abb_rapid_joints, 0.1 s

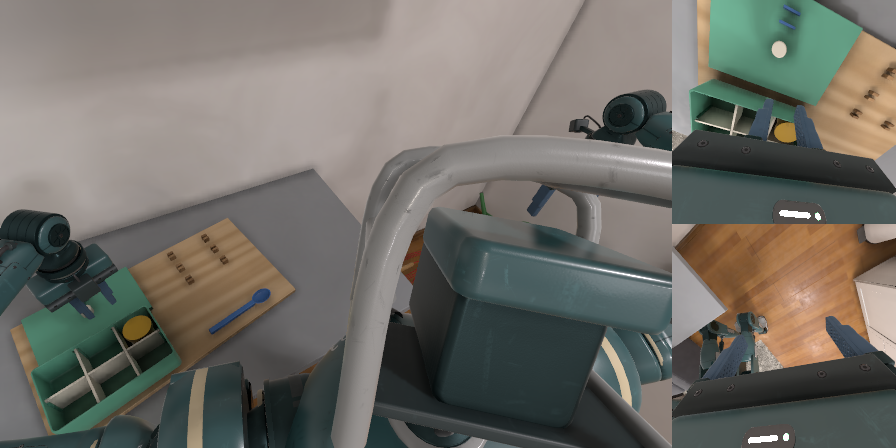R joints 13 120 0 104 122 -95 12, 330 -453 276, 0 0 -100, 0 -100 0, 110. L joints 98 86 -95 106 92 -94 58, 376 453 104, -1 -1 -100, 61 -79 0, 31. Torso joints 255. Base. Camera -34 143 725, 64 -22 -74, -24 -97 9
T_ROB_R: MoveAbsJ [12.8,120.0,-0.4,103.8,121.9,-95.3,11.7], vmax, fine, tool0;
T_ROB_R: g_MoveTo 110.0;
T_ROB_L: MoveAbsJ [98.2,86.3,-94.6,106.1,92.1,-93.8,57.7], vmax, fine, tool0;
T_ROB_L: g_MoveTo 30.6;
Set_torso [255.4];
Set_base [0.0,0.0,0.0];

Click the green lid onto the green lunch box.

T_ROB_L: MoveAbsJ [97.2,85.1,-93.7,101.8,91.3,-93.4,71.6], vmax, fine, tool0;
Set_base [-0.1,0.1,0.0];
